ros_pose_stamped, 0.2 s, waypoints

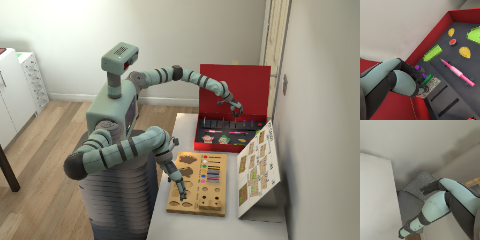R 400 -472 350, 0 0 -100, 64 -77 0, 81, tips 13 -10 103, 18 89 104, 3 90 105. L 626 365 92, 0 0 -100, -100 2 0, 0, tips 12 -33 105, 17 -46 105, 3 -46 105. Base. Camera 562 -1288 1266, -13 80 -59, 99 14 -4
right_pose: {position: {x: 0.3999, y: -0.4721, z: 0.3496}, orientation: {x: -0.941, y: -0.339, z: 0.000, w: 0.001}}
right_gripper: {position: 0.0806}
right_thumb: {thumb_x: 0.0126, thumb_y: -0.0103, thumb_z: 0.1033}
right_index: {index_x: 0.0178, index_y: 0.0890, index_z: 0.1043}
right_middle: {middle_x: 0.0034, middle_y: 0.0896, middle_z: 0.1053}
left_pose: {position: {x: 0.6261, y: 0.3648, z: 0.0920}, orientation: {x: -0.699, y: 0.715, z: 0.000, w: 0.001}}
left_gripper: {position: 0.0000}
left_thumb: {thumb_x: 0.0124, thumb_y: -0.0332, thumb_z: 0.1047}
left_index: {index_x: 0.0173, index_y: -0.0460, index_z: 0.1054}
left_middle: {middle_x: 0.0032, middle_y: -0.0456, middle_z: 0.1054}
base: {forward: 0.0000, left: 0.0000, turn_left: 0.000}

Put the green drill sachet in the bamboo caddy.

right_pose: {position: {x: 0.4000, y: -0.4722, z: 0.3495}, orientation: {x: -0.941, y: -0.339, z: 0.000, w: 0.002}}
left_pose: {position: {x: 0.6182, y: 0.3371, z: 0.1160}, orientation: {x: -0.659, y: 0.752, z: 0.000, w: 0.001}}
left_thumb: {thumb_x: 0.0133, thumb_y: -0.0431, thumb_z: 0.1012}
left_index: {index_x: 0.0170, index_y: -0.0407, index_z: 0.1034}
left_middle: {middle_x: 0.0035, middle_y: -0.0423, middle_z: 0.1041}
base: {forward: 0.0000, left: 0.0001, turn_left: 0.000}
